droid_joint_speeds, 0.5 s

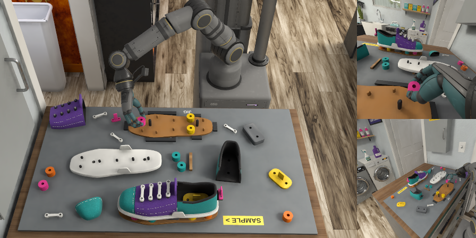R joints 54 28 -9 87 58 68 -55, 420 -313 928, 18 54 -82, 95 -33 0, 19, tips 13 22 104, 18 53 105, 4 55 105. Torso joints 441. Base. Camera 1361 -174 1997, -67 -1 -75, -2 100 1

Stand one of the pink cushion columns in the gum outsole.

[0.08, 0.23, 0.05, -0.21, 0.07, 0.22, 0.02, 0.94, 0.000, -0.013, 0.006, 0.000, 0.008, 0.003, 0.000, 0.001, 0.002, 0.000, 0.000, 0.000, 0.000]
